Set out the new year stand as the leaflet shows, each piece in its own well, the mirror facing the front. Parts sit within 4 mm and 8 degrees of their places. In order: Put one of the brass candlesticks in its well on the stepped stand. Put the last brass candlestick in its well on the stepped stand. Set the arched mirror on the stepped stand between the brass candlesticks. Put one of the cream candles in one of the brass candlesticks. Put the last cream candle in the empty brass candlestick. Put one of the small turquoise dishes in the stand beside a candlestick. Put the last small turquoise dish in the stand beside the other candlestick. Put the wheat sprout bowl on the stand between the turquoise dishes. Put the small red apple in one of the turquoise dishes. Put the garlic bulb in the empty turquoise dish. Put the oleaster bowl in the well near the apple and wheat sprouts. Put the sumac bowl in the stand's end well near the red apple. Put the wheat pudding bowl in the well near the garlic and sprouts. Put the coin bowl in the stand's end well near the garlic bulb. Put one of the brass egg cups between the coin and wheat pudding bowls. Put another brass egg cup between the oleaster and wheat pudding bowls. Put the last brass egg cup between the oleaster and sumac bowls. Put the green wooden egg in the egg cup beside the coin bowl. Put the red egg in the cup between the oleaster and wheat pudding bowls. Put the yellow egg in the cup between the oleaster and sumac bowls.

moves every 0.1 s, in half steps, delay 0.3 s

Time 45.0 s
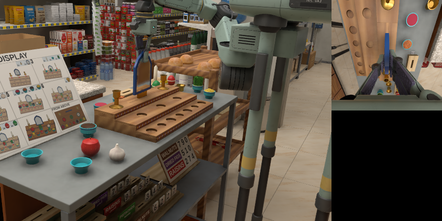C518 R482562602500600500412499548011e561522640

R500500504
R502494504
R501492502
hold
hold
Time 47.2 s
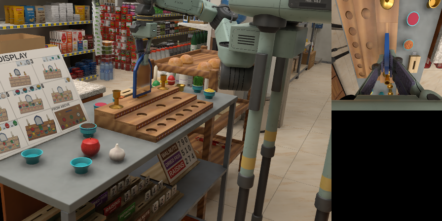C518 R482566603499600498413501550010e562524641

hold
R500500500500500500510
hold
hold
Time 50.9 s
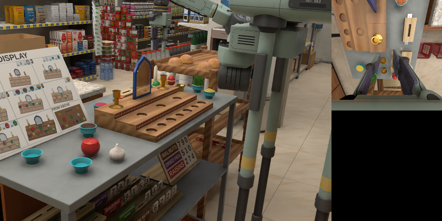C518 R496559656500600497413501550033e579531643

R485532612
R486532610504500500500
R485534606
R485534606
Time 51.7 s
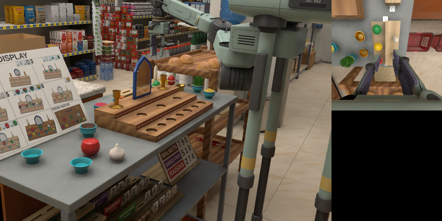C518 R493573702500600498413501549033e558539647

R496522506
R498514501
R498508501
hold
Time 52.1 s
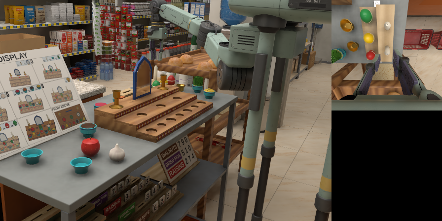C518 R492580712500600498413501549033e549543647

hold
hold
R503512501
R503526501
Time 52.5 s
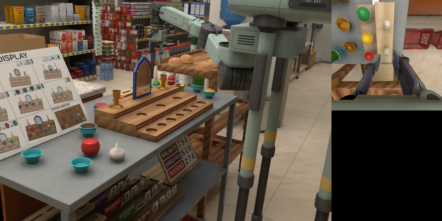C518 R491582712500600499413501549033e550544647

R503548501
R500560500
R500554500
R500534500
R500518500
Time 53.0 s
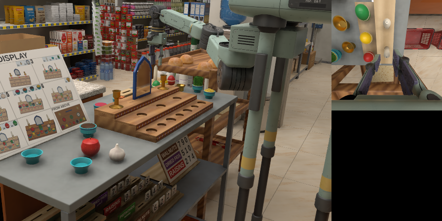C518 R492588712500600499413500549033e552546648

R500512500
hold
hold
hold
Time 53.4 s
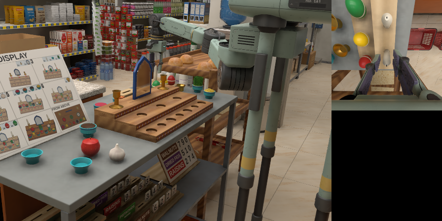C518 R492596712500600499413501549033e555551650

R500500500500500500479
hold
hold
hold
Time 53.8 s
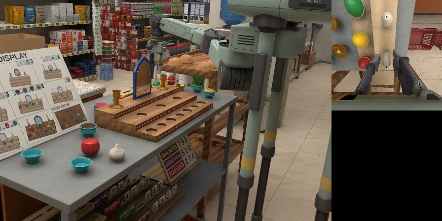C518 R492597712500600499413500549033e555551650

hold
hold
R500498500
R500488500500500500494
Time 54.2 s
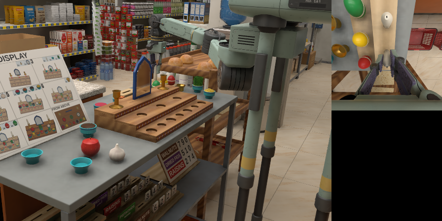C518 R492597712500600499413500549017e555551650

R500474500
R501460493
R502452481
R507452457
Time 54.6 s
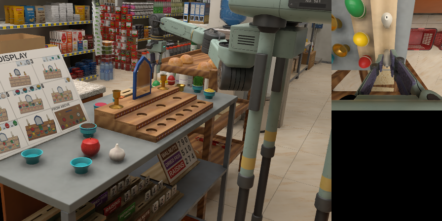C518 R492595712500600499413500549016e555551650

R511456433
R515454412
R515454398
R515454394
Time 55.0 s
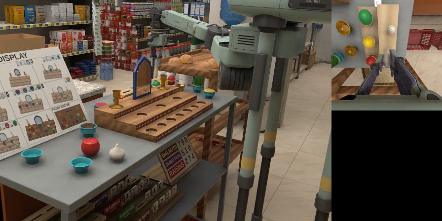C518 R493586706500600500413500549016e558546649

R514454392
R516454391
R516456391
R516458391
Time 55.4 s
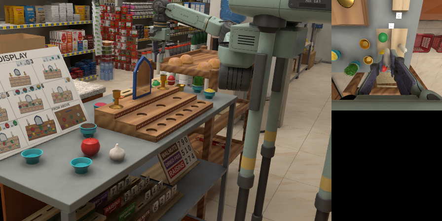C518 R496576685500600501413500549016e573541647

R514458392
R514460392
R515466398
R512476411
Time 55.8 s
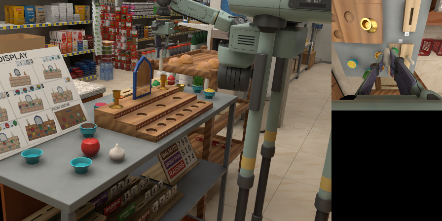C518 R499567662500600501413500549016e582536644

R509490432
R505506463
R502518486
R499518498
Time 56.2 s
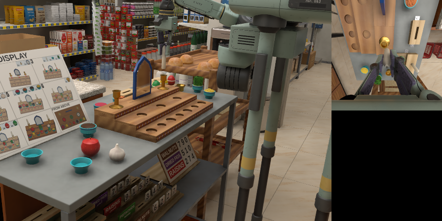C518 R502561642500600500413500549016e587531641

R498512501
hold
R500502500
hold
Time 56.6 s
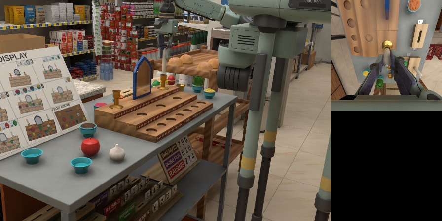C518 R502564639500600499413500549016e588531641

hold
R501510502
R499522503
R499530503
R500530500
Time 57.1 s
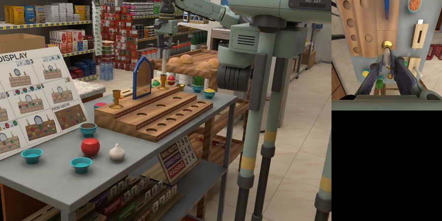C518 R502565639500600499413500549016e588532641

R500526500
R500518500
R500510500
R500506500
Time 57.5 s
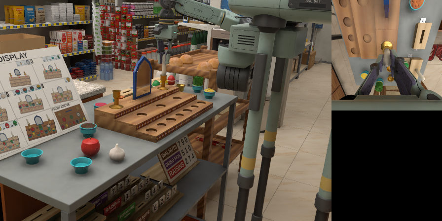C518 R502571640500600499413500549016e589535642

hold
hold
R500500500
hold
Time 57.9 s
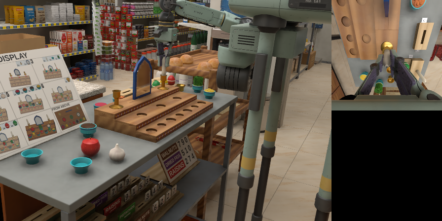C518 R502573640500600499413500549016e589536643

R500500500500500500516
hold
hold
hold
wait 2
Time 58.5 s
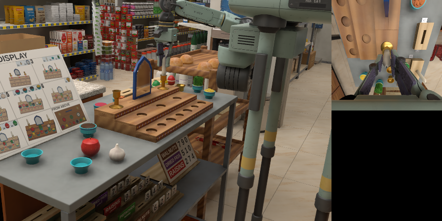C518 R502573640500600499413500549024e589536643

R500498500
R500488500
R500472500
R500454500
R499440503
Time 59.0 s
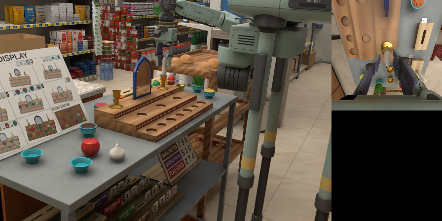C518 R502573640500600499413500549032e589536643

R495430513
R491428524
R486446537
R479476551
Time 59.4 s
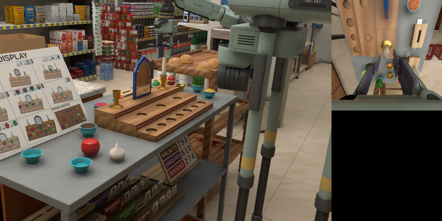C518 R502562640500600499413500549032e588532641

R472510574502500499500
R467534587e465514514
R465548593
R463552598
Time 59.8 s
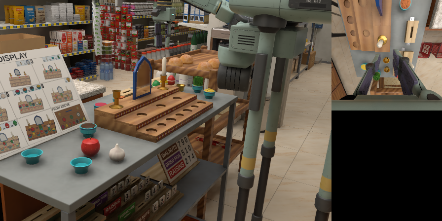C518 R499553649500600499413500549032e582528641

R462554599
R463556601
R463556598
R465556593
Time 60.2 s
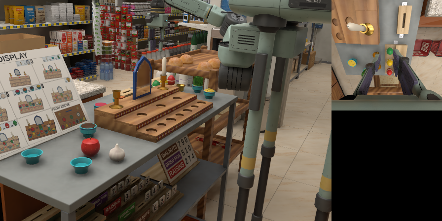C518 R491562669501600499413501549032e573532644

R471554577
R479550556
R489540529
R496532511
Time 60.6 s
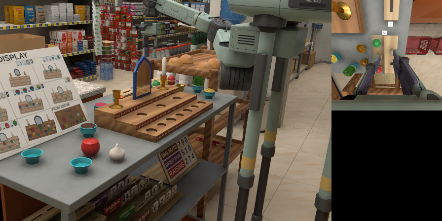C518 R484574689501600498413501549032e561538647

R499520503
R501512502503500501500
R500506500
hold
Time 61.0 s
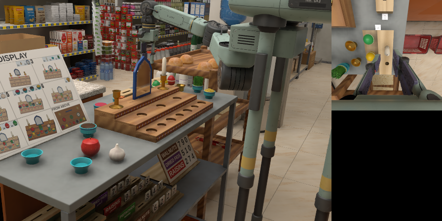C518 R482581694501600499413501549032e556542648

hold
hold
R501512502
R502528504
R501548502
